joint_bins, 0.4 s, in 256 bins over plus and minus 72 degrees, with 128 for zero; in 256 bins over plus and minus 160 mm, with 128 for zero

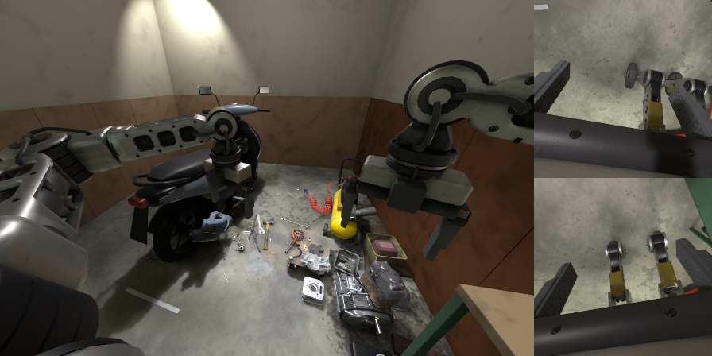R joints 109 13 -87 90 -72 96 -101, 403 9 217, 0 0 -100, 0 -100 0, 110. L joints 107 74 -96 113 -82 98 -141, 379 340 153, 0 0 -100, 0 -100 0, 110. Torso joints 377. Base. Head 34 28. Camera 115 50 438, 73 49 -47, 55 -83 0

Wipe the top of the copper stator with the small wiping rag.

128 128 128 128 128 128 128 255 128 128 128 128 128 128 128 255 128 216 128 128 128 128
